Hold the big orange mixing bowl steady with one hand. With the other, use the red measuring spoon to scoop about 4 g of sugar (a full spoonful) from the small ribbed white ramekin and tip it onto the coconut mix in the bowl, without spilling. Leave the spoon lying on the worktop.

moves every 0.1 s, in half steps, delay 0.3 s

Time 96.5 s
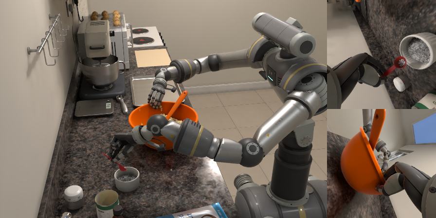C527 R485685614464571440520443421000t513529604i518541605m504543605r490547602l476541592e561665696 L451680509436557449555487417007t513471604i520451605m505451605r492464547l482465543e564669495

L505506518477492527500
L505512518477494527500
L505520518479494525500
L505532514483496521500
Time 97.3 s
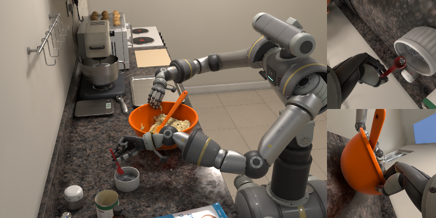C527 R485685614464571440520443421000t513529604i518541605m504543605r490547602l476541592e561665696 L452686514428516433566486426007t513471604i520451605m505451605r492464547l482465543e571685501

L500520504500504500500
L502512508506514494500
L504506510510522490500
L506502510508528490500
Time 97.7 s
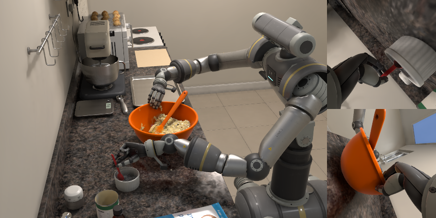C527 R485685614464571440520443421000t513529604i518541605m504543605r490547602l476541592e561665696 L452692515426514434564485425007t513471604i520451605m505451605r492464547l482465543e572688503

L510502510506532490500
L512500507506536492500
L514500503504534494500
L516500499504526494500
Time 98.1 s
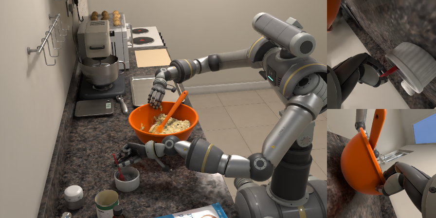C527 R485685614464571440520443421000t513529604i518541605m504543605r490547602l476541592e561665696 L454692518417522449548485414007t512471604i520452605m505451605r492464547l482465543e573680493

L516502495506514492500
L512502491507498486500
L506502490509486480500
L498504490511484475500
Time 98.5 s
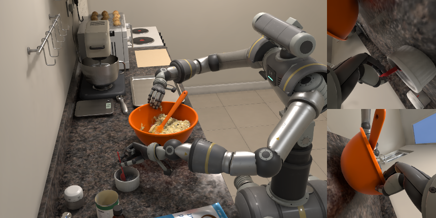C527 R485685614463571440520443421000t513529604i518541605m504543605r490547602l476541592e561665696 L457692518410529466531486406007t512471604i520452605m505451604r492464547l482465543e575668483

L494504490513486471500
L492506490514490467500
L490504494516496467500
L488502495519500469500
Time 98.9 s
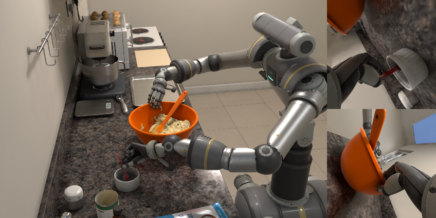C527 R485685614464571440520443421000t513529604i518541605m504543605r490547602l476541592e561665696 L457693516422548461538487409007t512471604i520452605m505451605r492464547l482465543e572665483

L488502495519500469500
L488500495516500467500
Rt504510497 L486498495516500467500
L486494495517500471500
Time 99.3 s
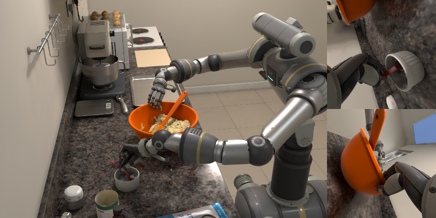C527 R485685614463571440520443421000t513529604i518541605m504543605r490547602l476541592e561665696 L455695515435568467537490408007t512471604i520452605m505451605r492464547l482465543e566659487

L488486493515500475500
L490476492509500486500
L490468492502500496500
L492472492498500502500
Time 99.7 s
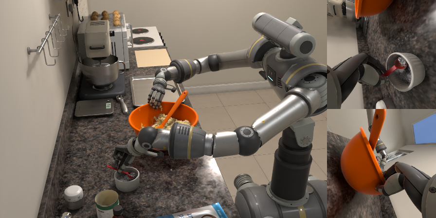C527 R485685614463571440520443421000t513529604i518541605m504543605r490547602l476541592e561665696 L453693513453585477534494406007t513471604i520452605m505451605r492464547l482465543e557654497

L494478494496500506500
L498490496
hold
Lt501487496m500505498
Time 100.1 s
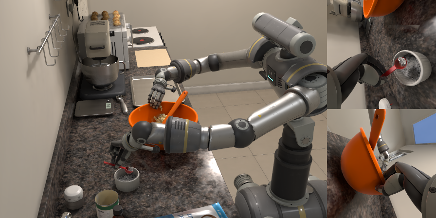C527 R485685614463571440520443421000t513529604i518541605m504543605r490547602l476541592e561665696 L451688512451584476534493406007t513471604i520452605m505451604r492464547l482465543e555651498

hold
L500500500
hold
hold
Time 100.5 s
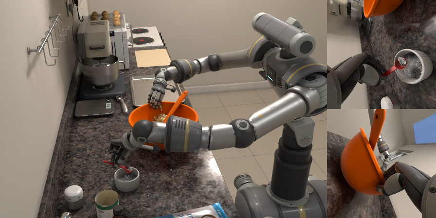C527 R485685614463571440520443421000t513529604i518541605m504543605r490547602l476541592e561665696 L451687512451584476534493406007t512471604i520452605m505451605r492464547l482465543e556651498

hold
hold
hold
hold
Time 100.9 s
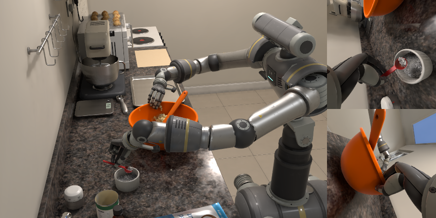C527 R485685614463571440520443421000t513529604i518541605m504543605r490547602l476541592e561665696 L451687512451584476534493406007t512471604i520452605m505451605r492464547l482465543e556651498

hold
hold
hold
hold
hold
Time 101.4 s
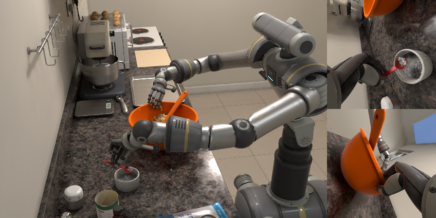C527 R485685614463571440520443421000t513529604i518541605m504543605r490547602l476541592e561665696 L451687512451584476534493406007t512471604i520452605m505451605r492464547l482465543e556651498

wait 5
Rt502510497m500495497
hold
hold
hold
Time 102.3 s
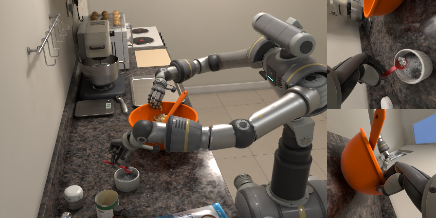C527 R485685614464571440520443421000t513529604i518541605m504543605r490547602l476541592e561665696 L451687512451584476534493406007t512471604i520452605m505451605r492464547l482465543e556651498

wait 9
L500492504498502500500
L502484510496504500500e502486492
L507468520494508500500
L511452527490512500500
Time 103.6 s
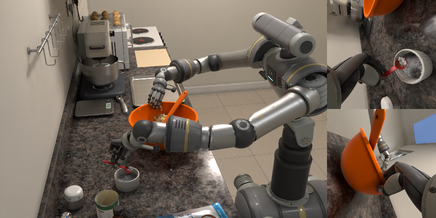C527 R485685614464571440520443421000t513529604i518541605m504543605r490547602l476541592e561665696 L451686513451583476533492406007t512471604i520452605m505451605r492464547l482465543e556651498

L516434539488516503500
L520424549486520503500
L525422557482524503500
L529428563480526503500
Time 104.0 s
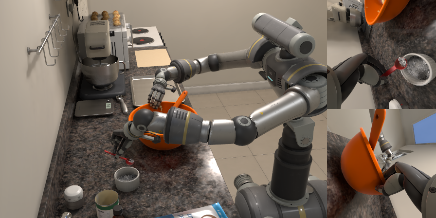C527 R485685614463571440520443421000t513529604i518541605m504543605r490547602l476541592e561665696 L454674520447581475524485404007t512471604i520452605m505451605r492464547l482465543e556646495

L533440570480528503500
L538452580480528501500e494466508
L542468588480528501500e494470510
L546482590478530503500
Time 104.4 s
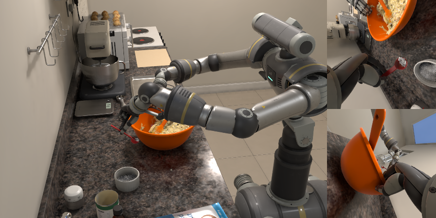C527 R485685614464571440520443421000t513529604i518541605m504543605r490547602l476541592e561665696 L461659534440575474505471404007t512471604i520452605m505451605r492464547l482465543e556638495

L548494590478530503500
L548496590478528505500
L550500592478524509500
L552500588479520517500
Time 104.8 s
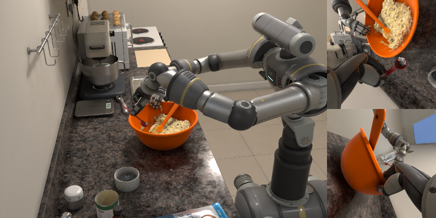C527 R485685614464571440520443421000t513529604i518541605m504543605r490547602l476541592e561665696 L470656552433570476487457410007t512471604i520452605m505451605r492464547l482465543e554634498

L550500578481516523500
L545500566483512529500e496488510
L539504554488506533500e496490508
L534504544490502535500
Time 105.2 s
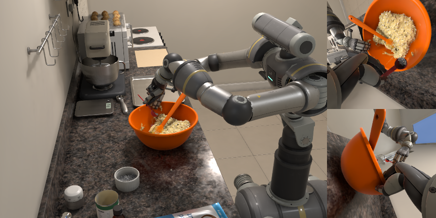C527 R485685614464571440520443421000t513529604i518541605m504543605r490547602l476541592e561665696 L482655572420555477481440422007t512471604i520452605m505451605r492464547l482465543e552632502

L528504537490502535500
L526502531490500535500
L525504527490500535500
L521506523490500537500
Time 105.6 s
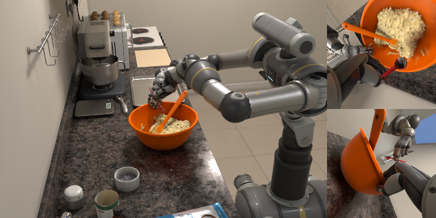C527 R485685614464571440520443421000t513529604i518541605m504543605r490547602l476541592e561665696 L488655581409533475495431428007t512471604i520452605m505451605r492464547l482465543e551631504

L519506517490500537500
L517506513490500535500
L514508509490500535500
L512508507490500537500
